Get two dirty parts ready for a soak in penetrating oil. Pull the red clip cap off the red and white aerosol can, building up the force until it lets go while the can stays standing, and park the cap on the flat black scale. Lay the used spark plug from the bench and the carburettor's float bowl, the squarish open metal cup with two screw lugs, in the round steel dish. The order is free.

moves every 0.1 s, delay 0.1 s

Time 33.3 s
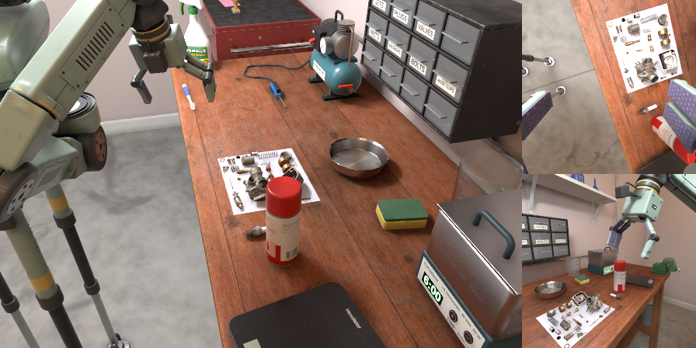C536 R460594445516595526598486490120e404589372

hold
R502500498500503500500
R504500495499506501497e500499500
R508500492499511501500e500498501
R511500489499516501500e500498501
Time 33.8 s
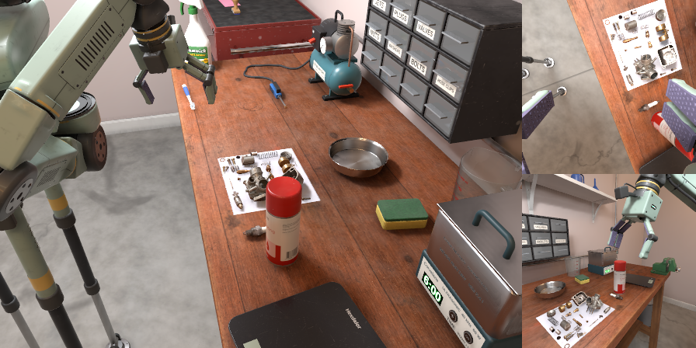C536 R461594443517596524597487482117e403588372

R513500487499519501500e504501500
R513500487499520501496e506501500
R514501487499519500500e504501500
R514500487499520500497e502499501
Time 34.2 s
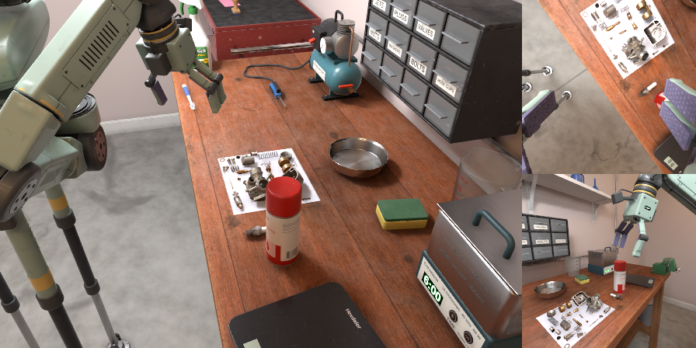C536 R467594437522596517589488456113e405589372

R513500487500519500500e503501500
R513500487500520499500e504501500
R514500486500520499500e504501500
R513500486500519499496e504501500
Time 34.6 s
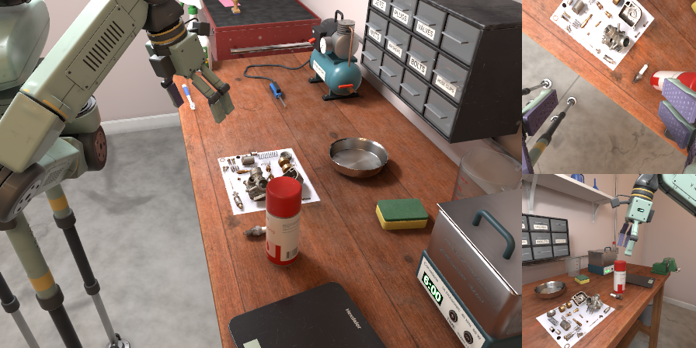C536 R472594432526596511573487433111e406589372

R513500486500519498500e501499501
R514500487500520498497e501499500
R513500487501520497500e499498501
R513500487501519497500e501500500
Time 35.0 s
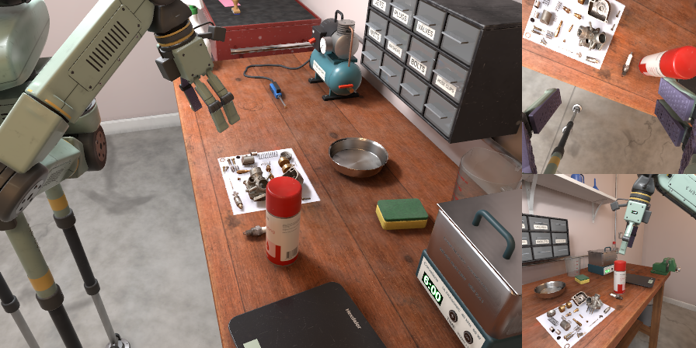C536 R478594426531595503551487415105e407589373

R513500486501519497500
R514500487501519497496e503500500
R514500487502520496500e502501500
R514500487502519495497e504504499
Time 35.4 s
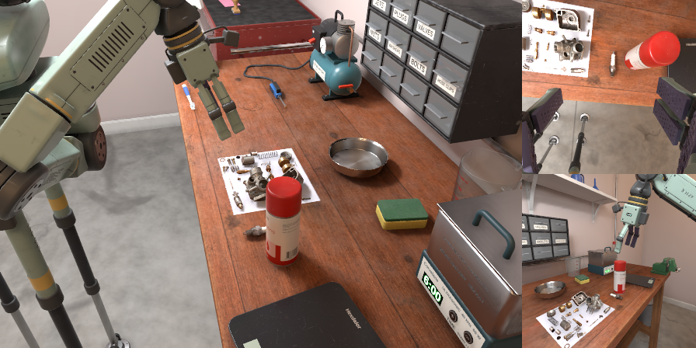C536 R483594421535594496525487404101e408589373

R513500486502519495500
R513500486502519495500e501500500
R514500486503519495500e502501500
R514501486503519494496e502501500
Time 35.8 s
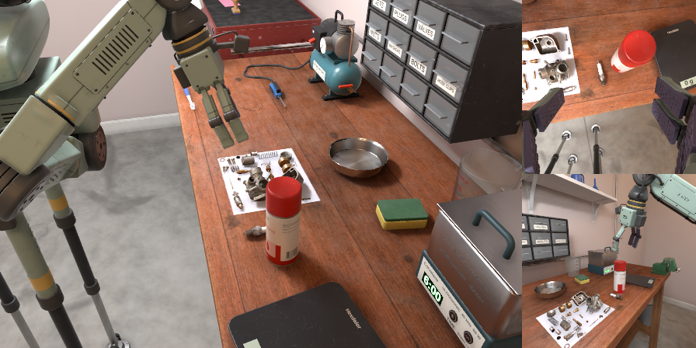C536 R489594415539591489498490401100e408589373

R514502486503519494500e499500500
R515503486503518494496e503503499
R516505486503517494500e504505498
R518509485503517493500
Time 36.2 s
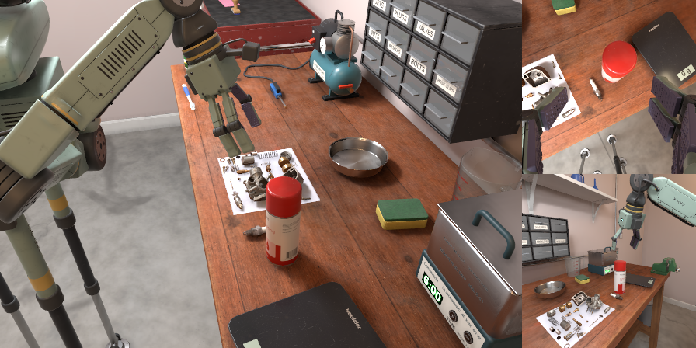C536 R495595409543589483471495404093e409590372

R518515486503514494500
R518522488502509496497
R515523492
R511520495
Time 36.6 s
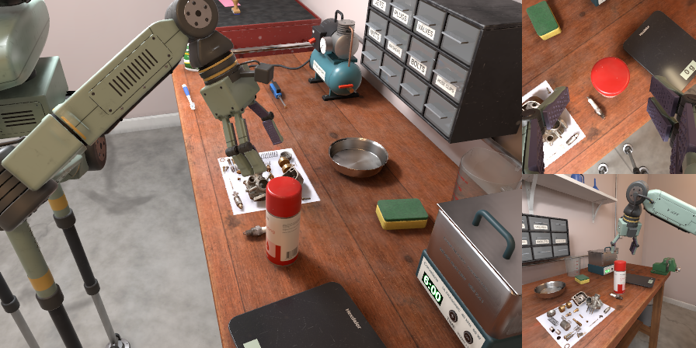C536 R502603404545587479458500409090e410593371

R506511497
R502505499
hold
hold
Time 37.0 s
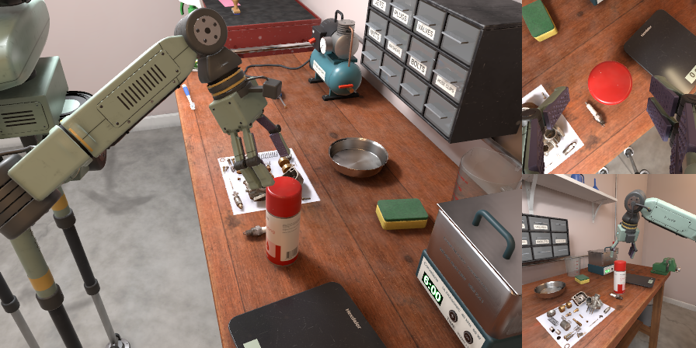C536 R504606403545587479458500409090e410595370

R500501500500500500497
R503508498
R507516496500500500494
R509522495
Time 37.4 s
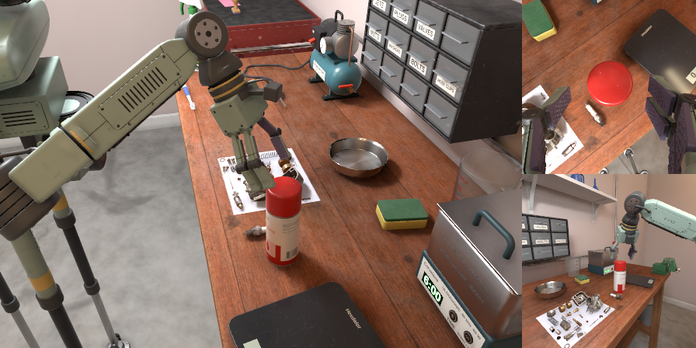C536 R505610402545587479458500409084e410597370

R510523494500500500494
R510522495
R510521495500500500494
R508517497
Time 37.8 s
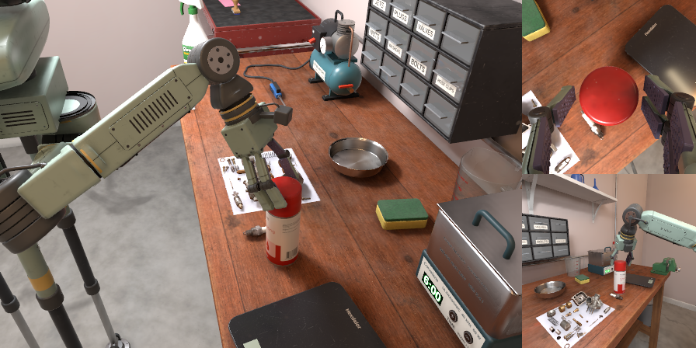C536 R509619400545587479458500409075e412601368

R506512497
R503507499
hold
hold
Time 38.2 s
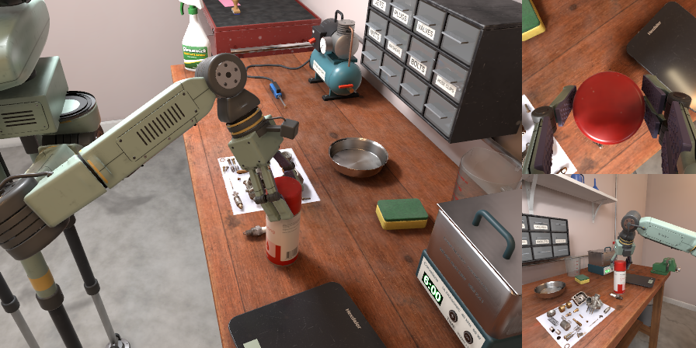C536 R511622400545587479458500409074e412603368

hold
R500499499500500500483
hold
R500500500
hold
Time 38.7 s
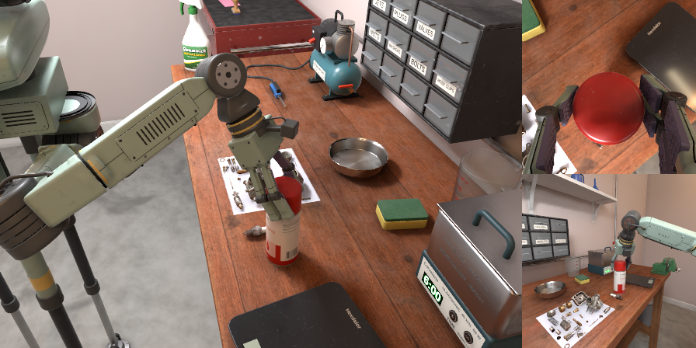C536 R511622399545587479458500409065e412603368

hold
hold
hold
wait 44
R501503500501500499500
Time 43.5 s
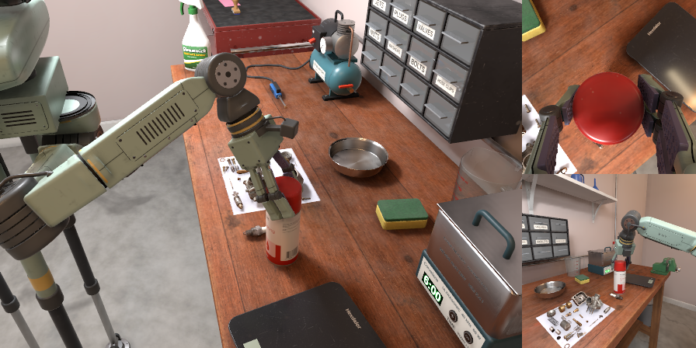C536 R511622399545587479458500409064e412603368

R501504501502500499500
R501504502503500499500
R501504501503500499490
R501504501504500499500
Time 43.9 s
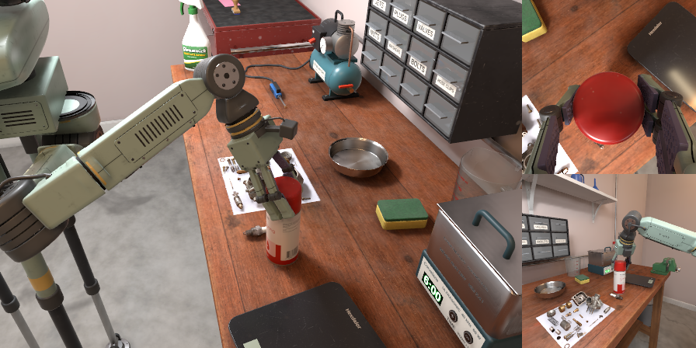C536 R511622399546586480458502409064e412604368

R501503501504500498500
R501503501505500498500
hold
R501504500504500499500
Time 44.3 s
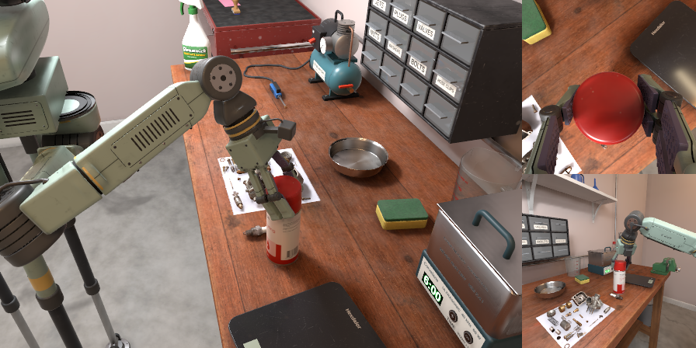C536 R511622399548586484458507409064e411606367

R501504500504500499500
R501503500505500498500
R501503500503500499510
R500502500501500500506
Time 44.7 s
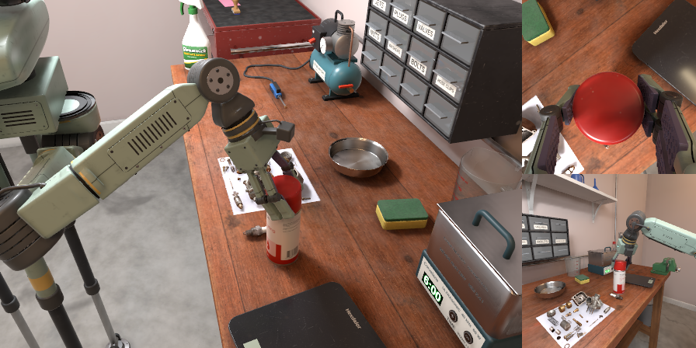C536 R511621399549586487458510410065e410607366

R500501500499500501509
hold
R499497500497500501500
R498496502494500503500
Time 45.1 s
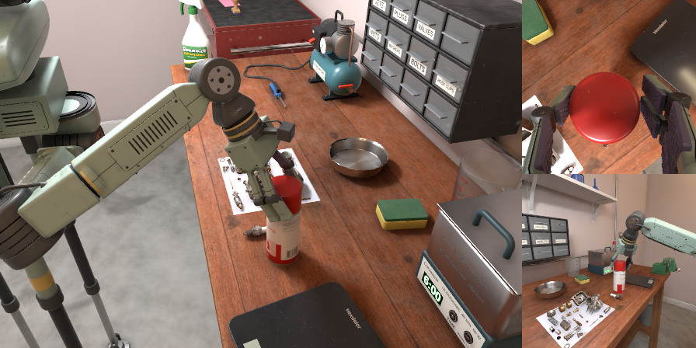C536 R511621399548586485458508410074e410606367

R496494503493500504500
R495494503
R496497501
R498499501
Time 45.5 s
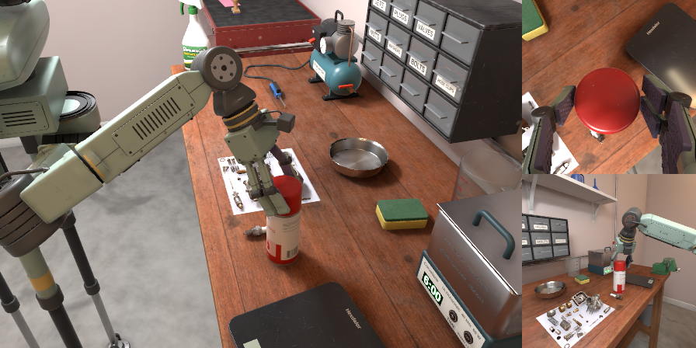C536 R509619400545587479458500409074e411602368

R499500500
R500500500499500500500
R500500500499500500483
R500500500
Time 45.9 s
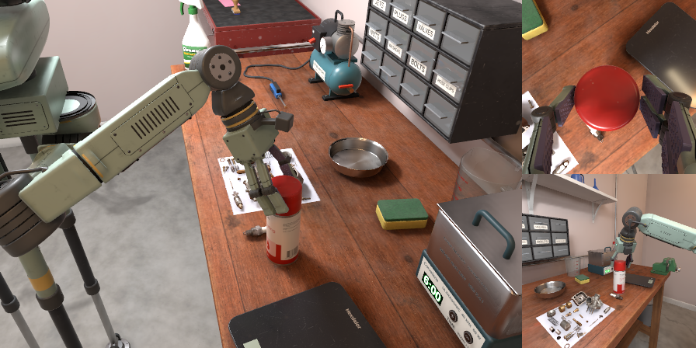C536 R509619400545587479458500409073e411601368

hold
hold
hold
hold
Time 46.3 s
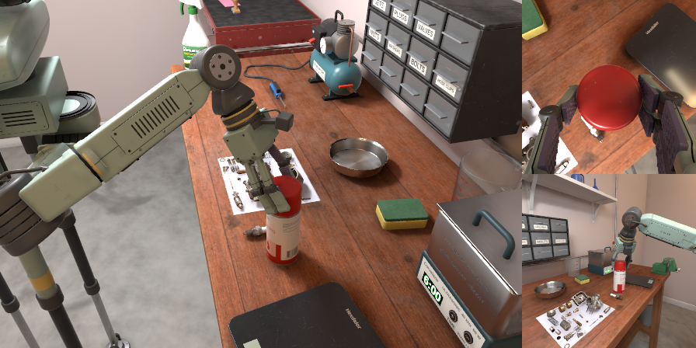C536 R509619400545587479458500409064e411601368

R500498500
R500495500500500500490
R500490500
R500486500
R500486500
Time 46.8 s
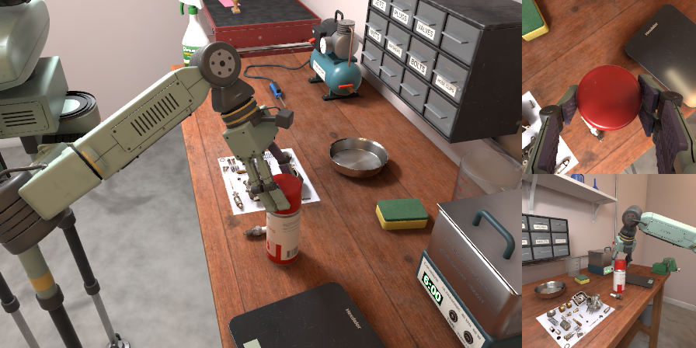C536 R509617400545587479458500409064e411600369

hold
hold
hold
R500488500
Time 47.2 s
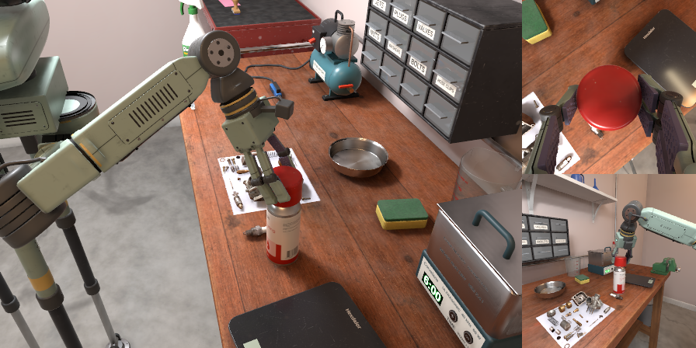C536 R509614400545587479458500409064e412599369

R498477497500501500500
R492473484500504500500
R487480468500508500500
R490497455501509500500
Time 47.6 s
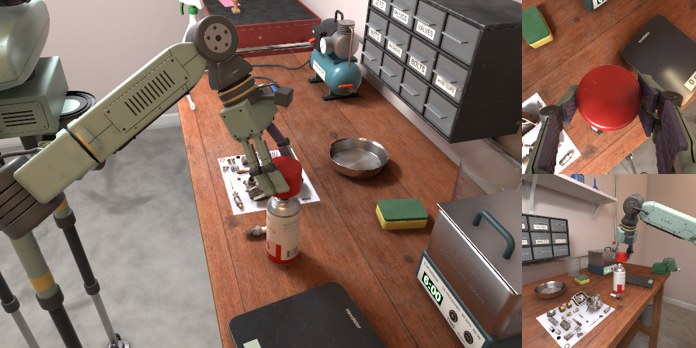C536 R507606396544587477455500411064e409595370

R497514449500509500500
R505527448500509500500
R510531451499508500500e496521493
R513534454499507500500
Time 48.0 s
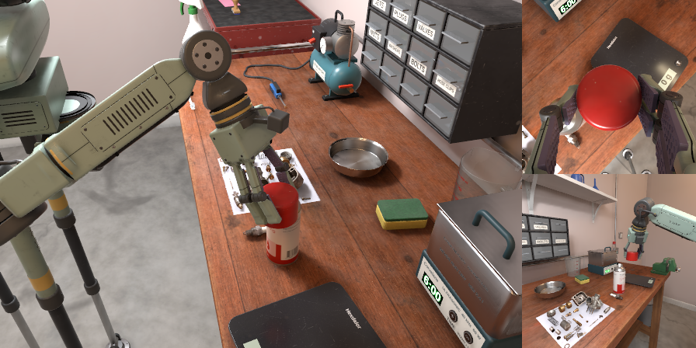C536 R506612376541587473444500417064e405601368

R515536458499506500500
R517537461500505499500
R517539465500504499500
R515542472499503499500
